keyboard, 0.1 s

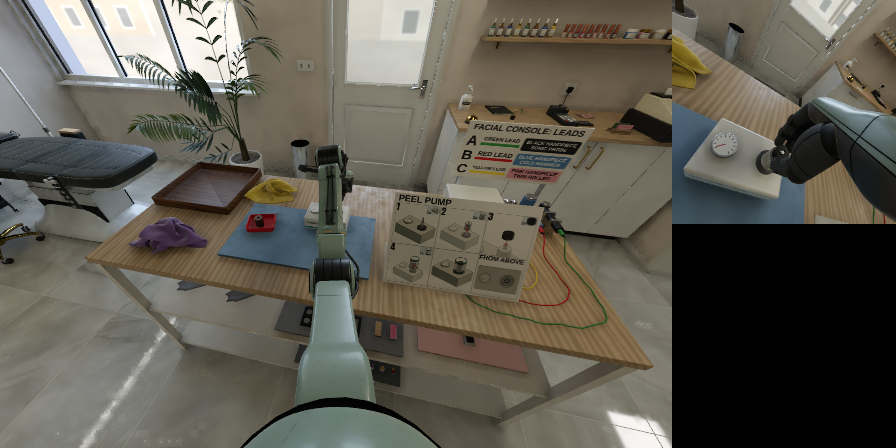R 5 547 761, -1 100 0, 35 0 94, 19, tips 21 36 148, 31 74 149, 8 75 150, -13 52 68. Camera 691, 0 66 75, 100 0 0

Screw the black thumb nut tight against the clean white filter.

> w1 e8 x15
